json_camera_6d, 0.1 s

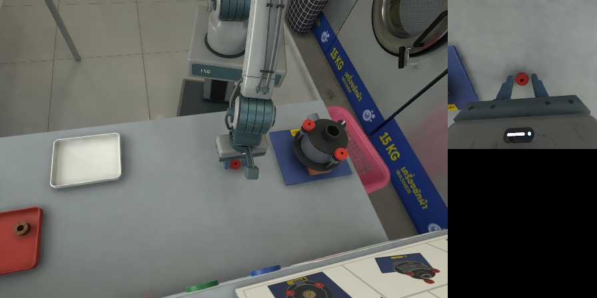R 31 37 687, -10 46 88, -97 13 -18, 39. Camera 1463, 11 -46 -88
{"arm": {"position": [0.031, 0.037, 0.687], "rotation": [0.201, 0.880, -0.429, -0.974, 0.134, -0.183], "gripper": 0.039}}

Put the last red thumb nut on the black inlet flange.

{"arm": {"position": [0.030, 0.039, 0.693], "rotation": [0.201, 0.880, -0.430, -0.974, 0.134, -0.182], "gripper": 0.039}}
